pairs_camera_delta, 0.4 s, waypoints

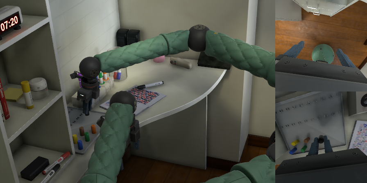R -216 76 1806, -13 83 55, 38 -47 79, 18. L -32 223 1462, 7 87 49, 44 -46 77, 110. Base. Camera 1768, -7 -87 -49

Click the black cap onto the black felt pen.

R: position x=-15 y=-138 z=+63 rotation rx=+0.0 ry=+0.1 rz=+0.0 grip=-18 | L: position x=+0 y=+0 z=+0 rotation rx=-0.1 ry=+0.0 rz=+0.0 | base forward=+0 left=+0 turn_left=+0.0
